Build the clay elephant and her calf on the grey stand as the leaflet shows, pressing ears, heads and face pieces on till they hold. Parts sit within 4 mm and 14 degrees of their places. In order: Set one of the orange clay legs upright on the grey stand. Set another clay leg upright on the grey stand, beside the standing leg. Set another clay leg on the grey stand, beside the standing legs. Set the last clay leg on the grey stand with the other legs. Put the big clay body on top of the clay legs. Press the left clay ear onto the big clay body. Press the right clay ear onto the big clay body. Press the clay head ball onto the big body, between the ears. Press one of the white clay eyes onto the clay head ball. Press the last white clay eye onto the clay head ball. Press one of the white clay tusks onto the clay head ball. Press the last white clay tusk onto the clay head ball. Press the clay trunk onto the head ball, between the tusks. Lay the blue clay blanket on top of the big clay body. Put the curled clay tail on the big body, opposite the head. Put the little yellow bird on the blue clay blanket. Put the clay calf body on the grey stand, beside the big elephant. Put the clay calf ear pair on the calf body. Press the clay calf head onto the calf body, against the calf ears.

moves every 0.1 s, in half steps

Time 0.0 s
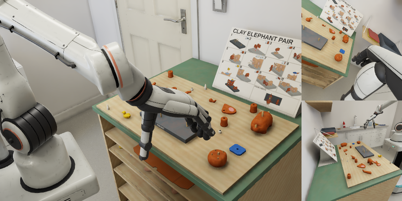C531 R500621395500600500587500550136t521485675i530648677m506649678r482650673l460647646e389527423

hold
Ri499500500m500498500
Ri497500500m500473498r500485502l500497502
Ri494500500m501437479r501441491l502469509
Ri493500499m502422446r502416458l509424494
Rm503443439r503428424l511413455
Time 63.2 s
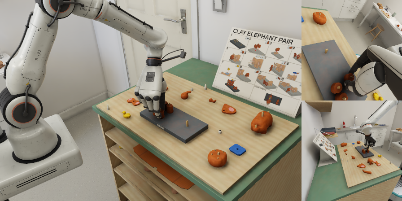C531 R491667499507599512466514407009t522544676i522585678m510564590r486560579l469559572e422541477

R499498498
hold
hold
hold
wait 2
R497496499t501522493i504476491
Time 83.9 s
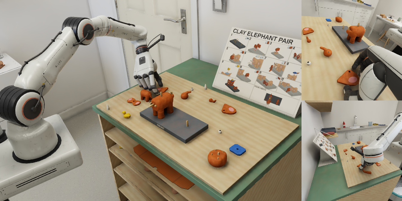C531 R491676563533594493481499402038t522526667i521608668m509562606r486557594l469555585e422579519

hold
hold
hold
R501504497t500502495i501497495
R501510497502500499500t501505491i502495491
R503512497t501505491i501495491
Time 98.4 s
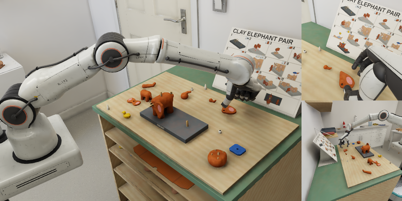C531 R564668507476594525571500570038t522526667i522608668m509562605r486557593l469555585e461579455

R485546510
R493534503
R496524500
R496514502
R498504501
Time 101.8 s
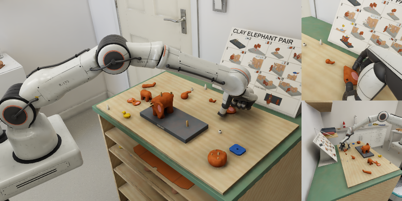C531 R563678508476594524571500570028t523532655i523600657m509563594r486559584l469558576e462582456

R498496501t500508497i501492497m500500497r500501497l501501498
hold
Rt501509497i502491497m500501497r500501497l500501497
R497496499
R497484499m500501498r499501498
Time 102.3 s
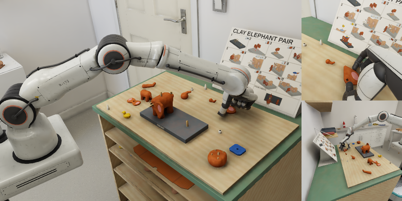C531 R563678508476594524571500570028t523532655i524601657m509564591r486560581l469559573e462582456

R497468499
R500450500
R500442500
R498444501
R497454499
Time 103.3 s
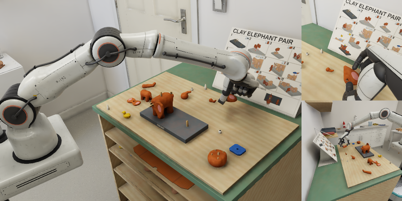C531 R563664508476594524571500570029t523532655i524601657m509564590r485560580l469559573e460576456

B499507500
B497518500
R494496502 B494531500
B492543501
B491553501
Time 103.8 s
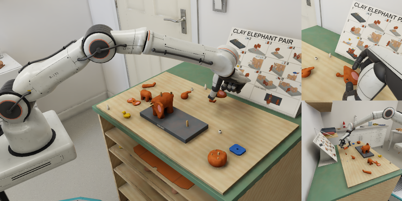C531 R553663520476594524571500571029t523532655i524601657m509564590r485560580l469559573e451575466

B490558500
B489561500
B489560501
B490558501
B491553501
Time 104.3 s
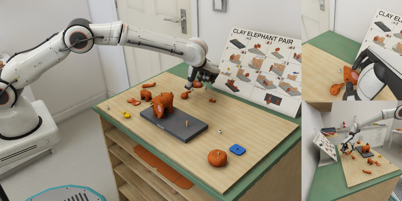C531 R532663546476594524571500571029t523532655i524601657m509564590r485560580l469559573e430575491

B493543500
B494532500
B497519500
hold
hold
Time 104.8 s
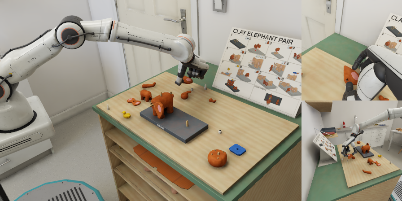C531 R524663555476594524571500571029t523532655i524601657m509564590r485560580l469559573e420575503

hold
hold
hold
hold
hold
R497470497504510505500
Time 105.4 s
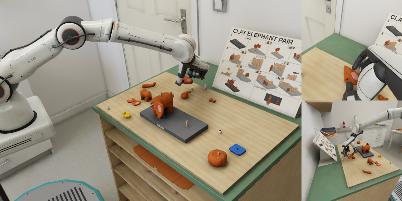C531 R524663555476594524571500571029t523532655i524601657m509564590r485560580l469559573e421575502

R494442491509520511500
R488418481514530518500
R481414475519540525500
R474414467522546532500
R468422459522548539500
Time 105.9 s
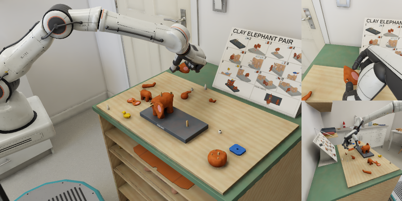C531 R520643551470583546589507545029t523532655i524601657m509564590r485560580l469559573e413561498

R465434456523550540500
R460446456524548542500
R458458455524548544500
R457466453524548544500
R455472453524546544500
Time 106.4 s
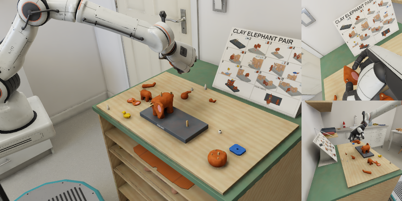C531 R510628540472557577592538505029t523532655i524601657m509564590r485560580l469559573e399547491

R453478452525544546500
R452486455525544546500
R450490456524544544500
R450494456524544544500
R450498456525544546500
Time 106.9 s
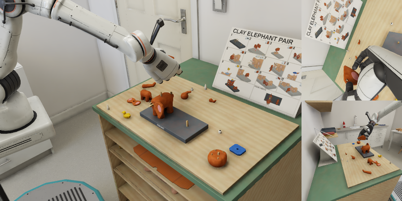C531 R499623528494527596565574483029t523532655i524601657m509564590r485560580l469559573e386538487

R450504458525544546500
R449508458526544543500
R447512461526544543500
R447514461527544545500
R451518464529542544500
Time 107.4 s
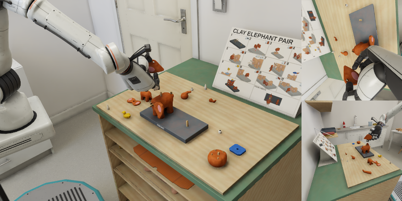C531 R487624517531508595520597486029t523532655i524601657m509564590r485560580l469559573e373532486

R453524465529542544500
R454528467529542544500
R454532467529542544500
R458538470529542544500
R461546473530542546500
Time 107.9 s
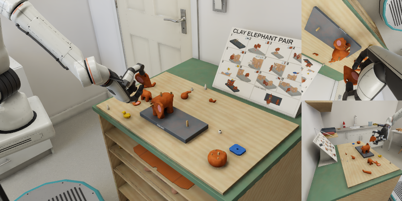C531 R477632506566504575478596514029t523532655i524601657m509564590r485560580l469559573e365529486

R467552477532540547500
R471558482532538547500
R482564488529534544500
R490568496526528543500
R501564502521520537500
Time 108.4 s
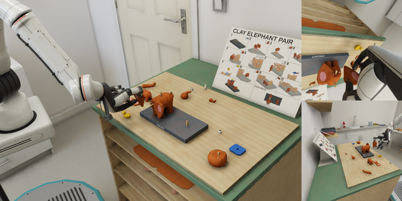C531 R472649501583520551452571551029t523532655i524601657m509564590r485560580l469559573e371532482

R509554507516516530500
R514534514509510518500
R515514516503502507500
R508502510501500502500
R502500504
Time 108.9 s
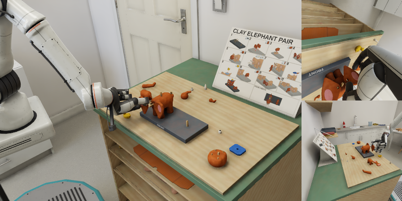C531 R475658503584529547446558561029t523532655i524601657m509564590r485560580l469559573e380536480

hold
hold
R501498502
R505498502502498499500
R509498505
R509498505
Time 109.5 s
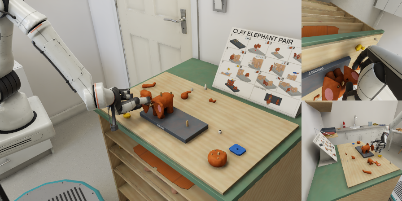C531 R477658504583528548446558561029t523532655i524601657m509564590r485560580l469559573e381536479

R507498506502500499500
R505500507
R505500507
R505498507
R507498506
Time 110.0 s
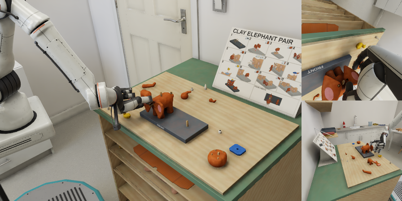C531 R479658506583527548446557561029t524533655i524601657m509564590r485560580l469559573e382537480

R507498506
R507498506
R504498505
hold
R500498500
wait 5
R497498499t501506499i501493498m500500499
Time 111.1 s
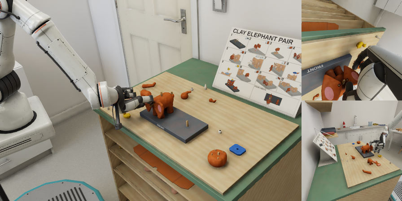C531 R479658506583527548446558561029t524532655i524601657m509564590r485560580l469559573e383537480

R495498498t500501500i500498500m500500499
R491498495t500499500i500501502m500500501
R487498490t500498499i499502503m500500501
R485498489t500497500i499503505
R485498489t498495506i499504506m500498506r500498505l500500503
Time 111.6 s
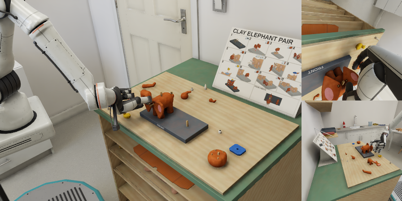C531 R477658505583527548446558561031t523531655i523603660m509564590r485560580l469559573e381537479

R482500488t498497506i499502503m500499508r500499506l501497507
R481500484t498499505i499501501m500500508r500499505l500498504
R477498481m500500508r501496505l501497507
R477498481m500499507r501497505l501499506
R485500489t500500501
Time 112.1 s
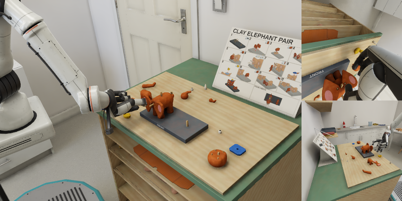C531 R472658500583527548446558561034t521528661i522605664m509562603r486556589l469556582e379536478

R495500498r500500503
Rm500500501r500501502
Rr500501502
hold
Rr499501502
hold
R500500500
hold
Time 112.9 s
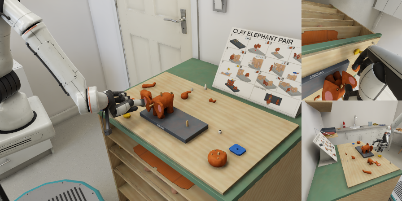C531 R472658500583527548446558561034t521528662i522605664m509562605r486557594l470556584e379536478

hold
hold
R505472496490498502500t500496507i499506510
R513446488478494505500t500493512i499509514
R528428473469488508500t500492512i500508512
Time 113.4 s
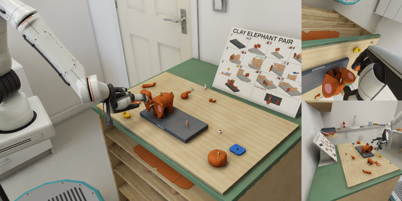C531 R473652498581534548443562553044t521522671i521613676m509562605r486557594l470556584e374533481

R545428456459484510500t499496507
R565432437448482510500t501498503
R578442427440482511500t502499501
R585454422435482511500t503498501
R586468424435482511500t499498500i500501500
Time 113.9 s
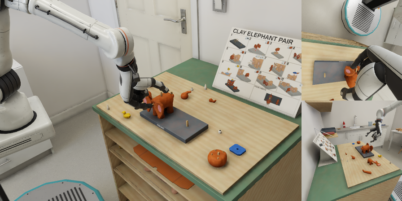C531 R491638479568564536430571506049t523518677i521614678m509562605r486557594l470556584e376533485

R584482425434480512500
R583490423434480512500
R582498426435482511500
R584506425433482510500
R583520428432482508500
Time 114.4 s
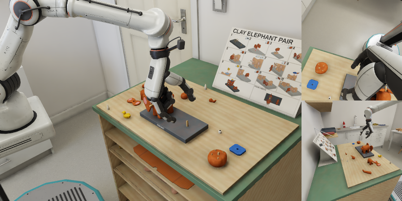C531 R513638456555584504427550453050t521518677i521615678m509562605r486557594l470556584e398546487

R581530428432482508500
R575544431435482509500
R571556437438482508500
R555562450448484504500
R538564465458488502500
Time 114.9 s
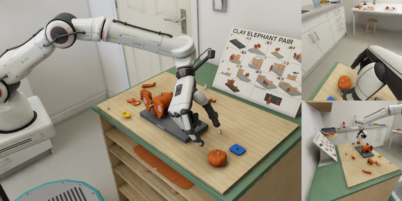C531 R531652438550581469435511425050t521518677i521615678m509562605r486557594l470556584e418569491

R522556480468492502500
R511546491477494503500
R503524497
R498508501495500498500
hold
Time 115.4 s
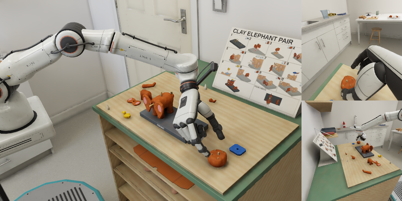C531 R534660435550577460438499422050t521518677i521615678m509562605r486557594l470556584e422578492

hold
hold
hold
R496498500
hold
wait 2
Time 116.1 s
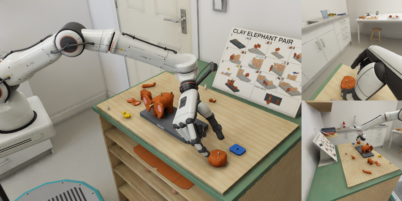C531 R534660435550577460438500422050t521518677i521615678m509562605r486557594l470556584e422578492

R503516497
R508536493
R508546493
R507540495499500498500
R504528498
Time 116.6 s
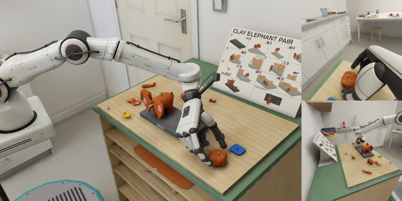C531 R536670434550577460437499422050t521518677i521615678m509562605r486557594l470556584e425585492

R500522500
R498512501
R496508502
R498502501
hold
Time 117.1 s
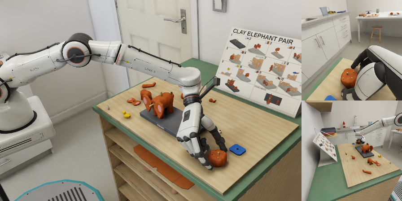C531 R536673434550577460437500422050t521518677i521615678m509562605r486557594l470556584e426588492

hold
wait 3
R496496502
hold
R499496503
hold
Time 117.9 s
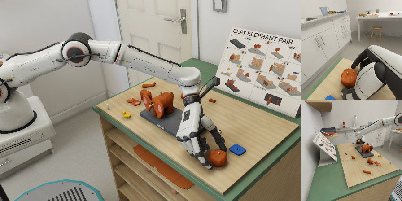C531 R536673434550577460438500422050t521518677i521615678m509562605r486557594l470556584e426588492

hold
R500506496t501503499i500497499
R503514492t500506494i500495495
R502512495502502499500t500506493i500495494
Rt500503496i500495491
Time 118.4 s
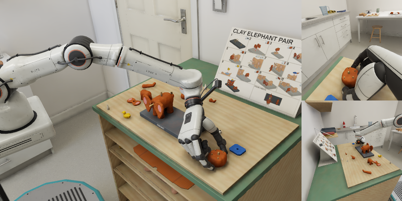C531 R537675433550577460437500422041t522523672i522610674m509562605r486557594l470556584e427591491

R498498501499500498500t500498503i500496491
Rt500497505i500496491
Ri500501501
Rt499501497
Rt499505489
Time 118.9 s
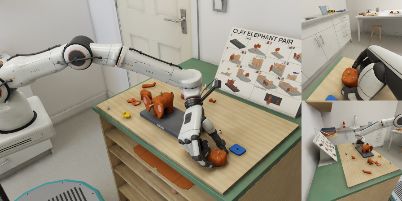C531 R537675433550576460437501422042t523522674i521608668m509562605r486557594l470556584e427591491

Rt499506487
Rt500504492i500499500
Rt500508502i501490498m500500498r500500498l501500499
Rt501516503i502481495m500500495r500500496l501500496
Rt502524499i504475493r500500496
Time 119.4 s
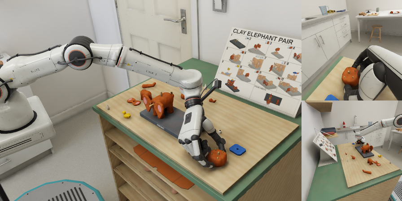C531 R537675433550576460437501422035t522527667i521606668m509562603r486557592l470556583e427591491

R497498499t502525496m500500495r500500496l501501496
R497486499501502502500t501526492i503478492m500500496r500500496l501501496
R496472500504504500500m500500496r500501496
R489462505517514500500m500500496r500501496l500501497
R477458512530524499500t503525492m500500496r500501496l500501497
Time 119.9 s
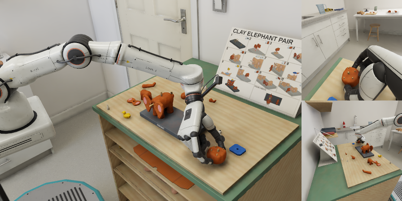C531 R536671434548579462433505426034t521528668i521605667m509562596r486557586l470557577e426589490

R459460527542532498500m500500496r500501496l500501497
R439460540551538499500m500500496r500501496l500501497
R424464552556542499500
R414468559558544500500m500501497r499502498l500501498
R407472564558544500500
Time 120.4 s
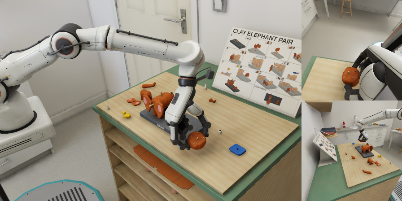C531 R519663446540590485413533463034t521529667i521606667m509562590r486559581l469559573e420575485

R405474564558542500500
R402478568561542501500t503524493i503477494m500501500r500502499
R401482570561542501500
R403484570561542501500
R406486571561542501500
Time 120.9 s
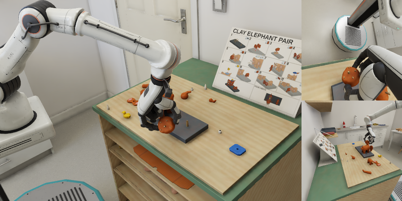C531 R495658466543589517410539520034t521529667i521606667m509564589r486561580l469560572e403553478

R410488571561542501500
R415490571558542500500
R428492566556540501500
R444494559554536500500
R468498548545530499500
